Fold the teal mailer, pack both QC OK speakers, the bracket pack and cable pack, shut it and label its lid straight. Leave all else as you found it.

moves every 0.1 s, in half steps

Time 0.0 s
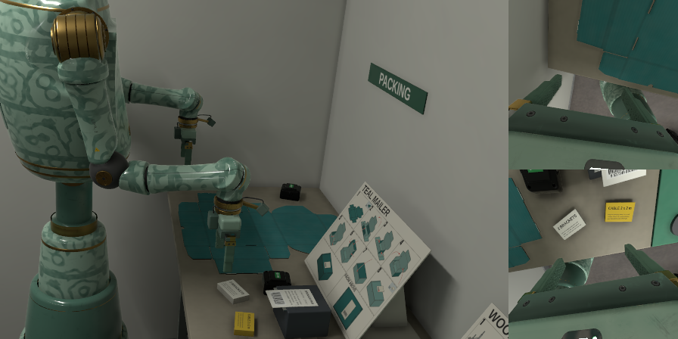C520 R500685584501600500522500402110e428635587 L459684747501600500521500402110e386620744

hold
Re500502488
Re500504470
Re499504462
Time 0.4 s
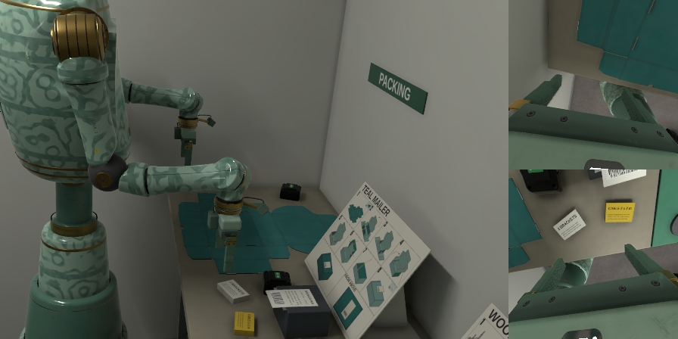C520 R500685584501600500522500402110e428635584 L459684747500600500521500402110e387620744

hold
hold
hold
B501499502
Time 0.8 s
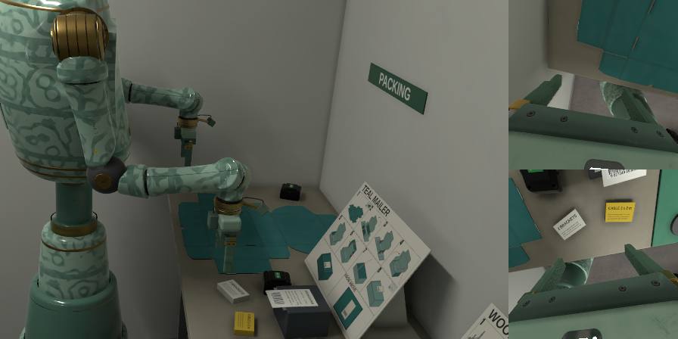C520 R500685584501600500522500402110e427635581 L459684747501600500521500402110e387620744

B504495514
B508489530
B511486540
B511486536
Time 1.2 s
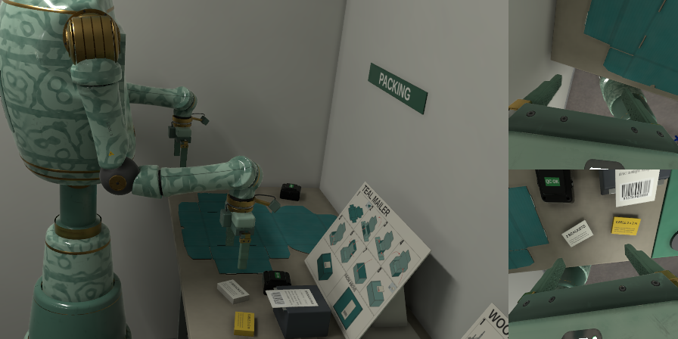C520 R509685590501600501531500405110e435635581 L453684749500600500530500404110e382620740

B507491522
hold
hold
R496496501
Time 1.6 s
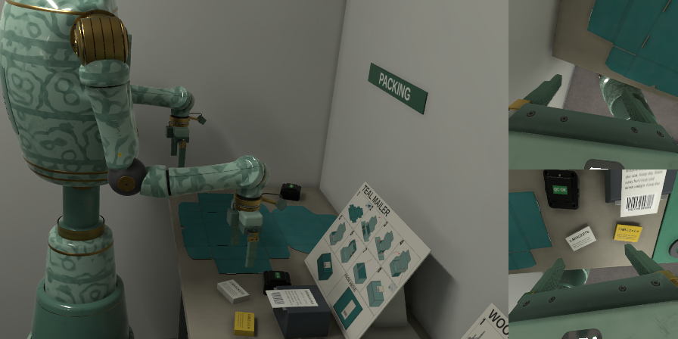C520 R511685592501600500533500406110e440635581 L452684749501600500532499405110e380620737

hold
hold
hold
hold
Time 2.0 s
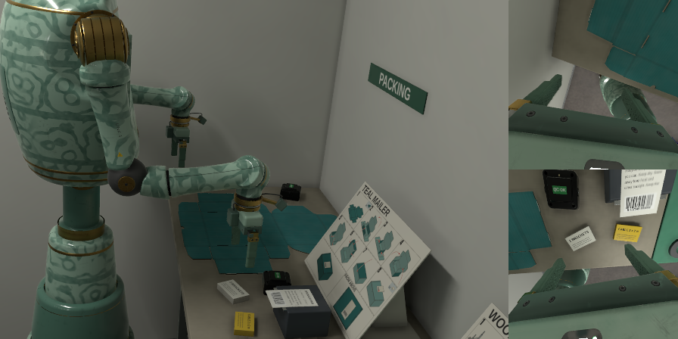C520 R512685591501600500533500406110e439635581 L452684749500600500532500405110e380620738

hold
L504494499
L518472494498500500500
L538436487494502499500e527482525
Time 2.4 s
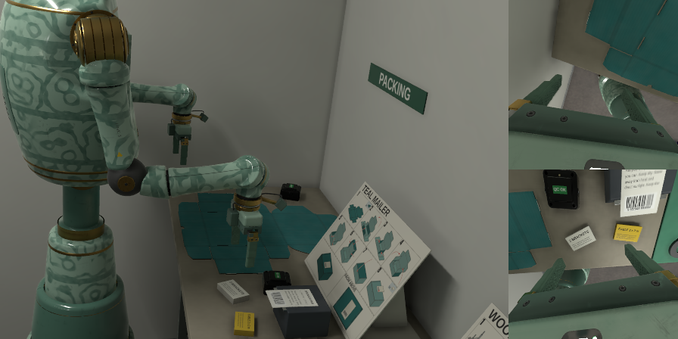C520 R512685592501600500533500406110e440635581 L455680748501600498532498405110e381620738

L552398482492504498500e541466541
L552372480494506500500
L544360480498510501500
L531364485501514502500e546444545
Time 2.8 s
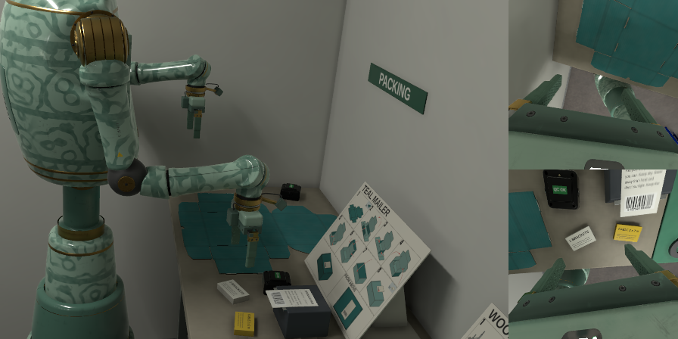C520 R512685592501600500533500406110e440635581 L465652744501600496526496404110e391611748

L515382491506514501500e536448536
L505414495506510501500e524458527
L502450499504506501500e514474516
L500480500
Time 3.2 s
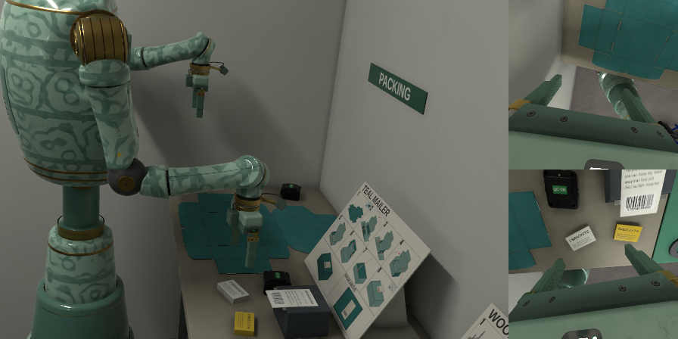C520 R512685592501600500533500406110e440635581 L466637744500600500520500402110e397602754

hold
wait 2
R500498502
R502498507
R506496516500498498500e504500499
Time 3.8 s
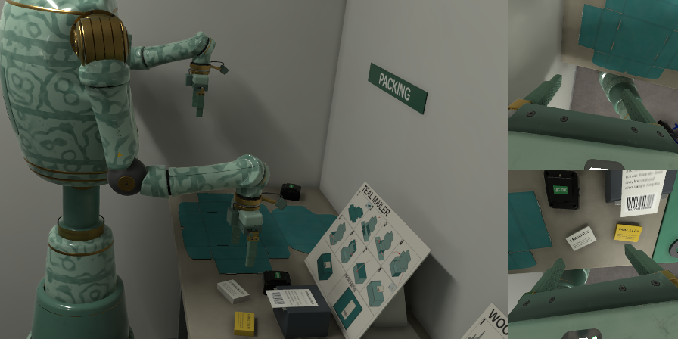C520 R512685592501600500533500406110e440635581 L466637744500600500520500402110e397602754

R509494523499498496500e507500498
R509492529499498496500e508498500
R509490537499496496500e510498501
R511488546500496494500e512498501
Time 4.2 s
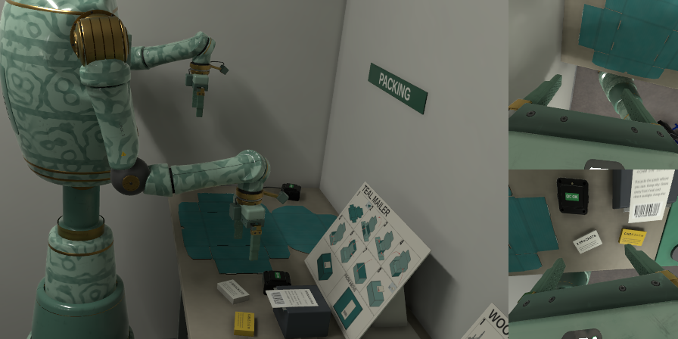C520 R514683599504600500535498406110e442635581 L466637744500600500520500402110e397602754

R511486552498496493500e514496502
R510486558498494491500e516496502
R507488564498494491500e516496502
R501488568498494491500e518496503
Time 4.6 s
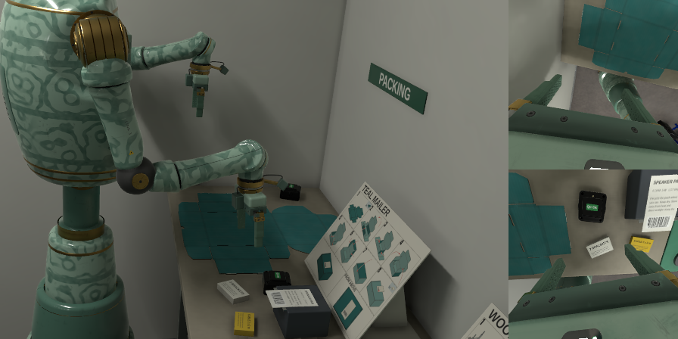C520 R516680611510599498538494408110e445634581 L466637744500600500520500402110e397602754

R496488571499494489500e518494501
R494488573499492489500e518494501
R490490574497490487500e521492499
R492492572497484481500e522494495
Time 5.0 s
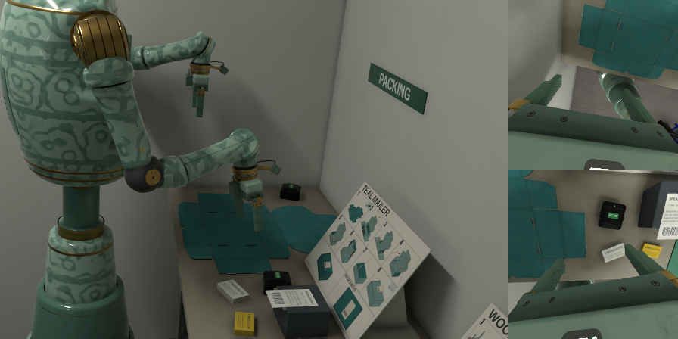C520 R515678627519598497543489410110e450633582 L466637744500600500520500402110e397602754

R505490569497472470500e521494489
R529480565498454458500e517494482
R552464556501440449500e510496476
R564446549500434444500e505500470
